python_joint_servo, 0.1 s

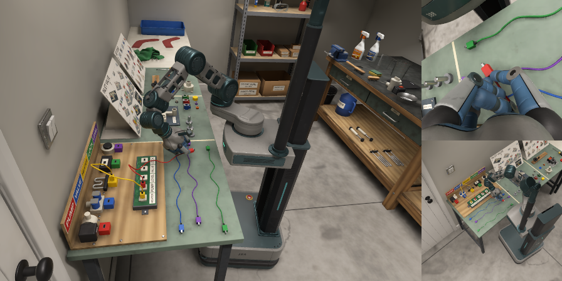R joints 35 -77 43 96 -26 77 33, 349 123 48, -52 -33 -79, 66 43 -61, 0, tips 0 21 129, 9 0 157, 0 -19 96, -9 0 157. Torso joints 585. Base. Camera 292 1101 834, -4 -80 -59, -100 -1 8
arm.servo_j([0.607, -1.340, 0.755, 1.673, -0.456, 1.340, 0.570])
arm.gripper.move(0.000)
arm.move_thumb(0.000, 0.021, 0.129)
arm.move_index(0.009, 0.000, 0.157)
arm.move_middle(0.000, -0.019, 0.096)
arm.move_ring(-0.009, 0.000, 0.157)
torso.move(0.585)
base.move(0.000, 0.000, 0.000)

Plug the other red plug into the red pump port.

arm.servo_j([0.718, -1.474, 0.635, 1.704, -0.362, 1.292, 0.463])
arm.move_thumb(0.000, 0.028, 0.122)
arm.move_index(-0.010, 0.000, 0.145)
arm.move_middle(0.000, -0.023, 0.099)
arm.move_ring(0.010, 0.000, 0.145)
